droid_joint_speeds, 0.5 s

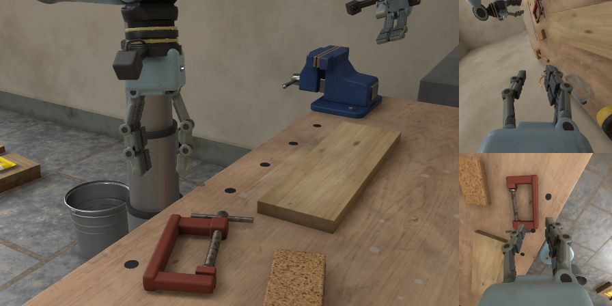R joints 17 34 73 26 -83 -124, 475 -536 115, 14 -14 -98, -90 -42 -7, 38. L joints 38 -4 45 72 -78 -23, 595 -14 227, 14 -95 -28, 29 31 -90, 38. Torso joints 691. Camera 867 -1009 393, -48 78 -39, 85 52 0

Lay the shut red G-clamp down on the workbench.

done
